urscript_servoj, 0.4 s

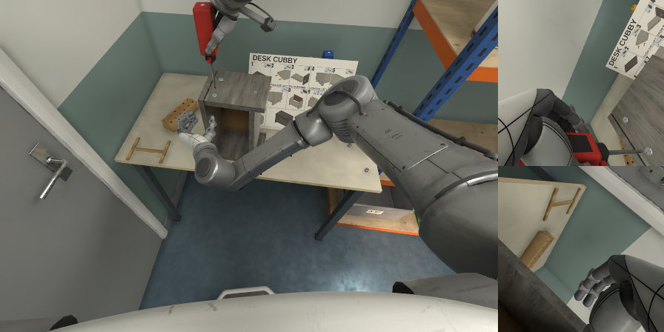R joints 72 16 -112 89 -23 -77 29, 666 92 1050, 96 -29 -2, 28 94 -20, 45, tips 14 20 134, 25 81 135, 7 81 135, -11 82 131. L joints 115 29 -105 75 -103 73 -131, 717 35 1259, 9 53 -84, -98 21 3, 35, tips 14 -24 134, 25 -76 136, 6 -76 135, -11 -75 131. Torso joints 887. Base. Head -5 56. Camera 129 -6 1574, 55 -5 -83, -9 -100 0
servoj([1.2574, 0.2867, -1.9617, 1.5549, -0.3980, -1.3376, 0.5074]) # right
rq_move(143) # right
set_thumb([0.014, 0.020, 0.134]) # right
set_index([0.025, 0.081, 0.135]) # right
set_middle([0.007, 0.081, 0.135]) # right
set_ring([-0.011, 0.082, 0.131]) # right
servoj([2.0146, 0.5097, -1.8349, 1.3028, -1.8039, 1.2675, -2.2883]) # left
rq_move(168) # left
set_thumb([0.014, -0.024, 0.134]) # left
set_index([0.025, -0.076, 0.136]) # left
set_middle([0.006, -0.076, 0.135]) # left
set_ring([-0.011, -0.075, 0.131]) # left
set_torso([0.887])
set_base([0.000, 0.000, 0.0000])
set_head([-0.0888, 0.9758])

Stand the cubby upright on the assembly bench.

servoj([1.2084, 0.2712, -1.9391, 1.3580, -0.5809, -1.2452, 0.7517]) # right
rq_move(144) # right
set_thumb([0.013, 0.020, 0.134]) # right
set_index([0.025, 0.082, 0.135]) # right
set_middle([0.008, 0.082, 0.135]) # right
servoj([2.0159, 0.5089, -1.8342, 1.3011, -1.8026, 1.2692, -2.2907]) # left
rq_move(205) # left
set_thumb([0.030, -0.075, 0.109]) # left
set_index([0.022, -0.045, 0.124]) # left
set_middle([0.006, -0.061, 0.129]) # left
set_ring([-0.011, -0.067, 0.129]) # left
set_base([0.000, 0.000, 0.0001])
